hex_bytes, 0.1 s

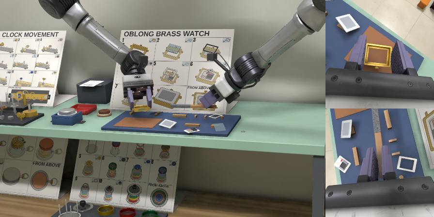R 116 406 1624, -72 62 32, 41 1 91, 11. L -90 407 1644, 12 56 -82, -99 0 -15, 45. Base. Camera 1331, -1 25 97, 100 5 0

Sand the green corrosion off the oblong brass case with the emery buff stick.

83982B8387BF7D683DFFF8047EF7F98C6814783A0C800800800
